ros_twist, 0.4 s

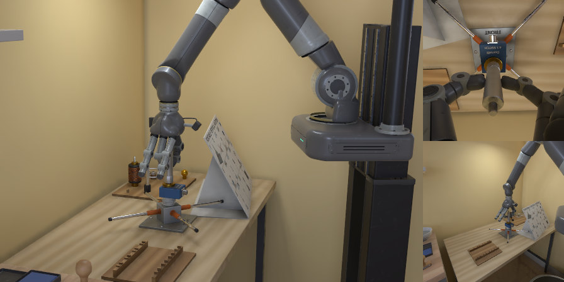R 533 -96 182, 0 0 -100, 44 90 0, 21, tips 0 -24 158, 30 121 160, 0 21 159, -30 120 161. Base. Camera 546 1617 656, -8 -97 -22, -100 8 2

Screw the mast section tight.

twist: {linear: {x: 0.001, y: -0.001, z: 0.000}, angular: {x: 0.00, y: 0.00, z: -2.06}}
gripper: {position: 0.005}
thumb: {thumb_x: 0.000, thumb_y: 0.008, thumb_z: -0.001}
index: {index_x: 0.000, index_y: -0.023, index_z: 0.015}
middle: {middle_x: 0.000, middle_y: -0.007, middle_z: -0.001}
ring: {ring_x: 0.000, ring_y: -0.028, ring_z: 0.020}
cmd_vel: {linear: {x: 0.000, y: 0.000}, angular: {z: 0.000}}
